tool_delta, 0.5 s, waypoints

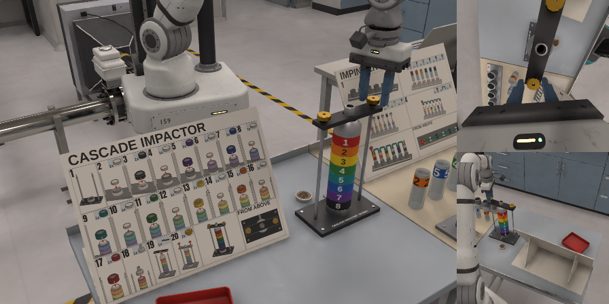R 299 399 896, 0 100 0, -74 0 67, 37. Base. Camera 683, -2 51 86, 100 3 0

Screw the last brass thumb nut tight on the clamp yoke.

R500500499500500361500 B500500500
